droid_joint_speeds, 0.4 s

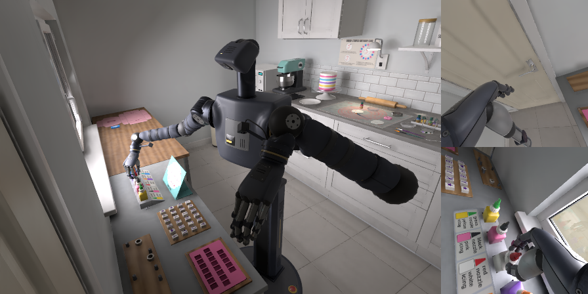R joints -30 52 45 62 95 -74 -81, 260 -681 102, 0 0 -100, 91 41 0, 25, tips 15 26 125, 24 65 126, 6 66 126, -10 40 66, -22 39 60. L joints 71 71 -37 122 76 -97 42, 465 324 474, 0 0 -100, -100 0 0, 96, tips 15 12 123, 21 -106 124, 4 -106 125, -13 -107 122, -28 -104 102. Torso joints 802. Base. Camera 809 578 860, -64 -63 -44, -67 74 -7

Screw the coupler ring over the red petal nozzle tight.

[-0.29, -0.33, 0.21, 0.66, -0.51, 0.66, 1.38, 0.93, 0.005, 0.061, -0.023, -0.005, -0.030, -0.010, -0.002, -0.032, -0.011, 0.000, 0.001, -0.010, 0.003, 0.002, -0.011, 0.00, 0.00, 0.00, 0.00, 0.00, 0.00, 0.00, 0.00, 0.000, 0.000, 0.000, 0.000, 0.000, 0.000, 0.000, 0.000, 0.000, 0.000, 0.000, 0.000, 0.000, 0.000, 0.000, 0.000, 0.000, 0.000, 0.000]
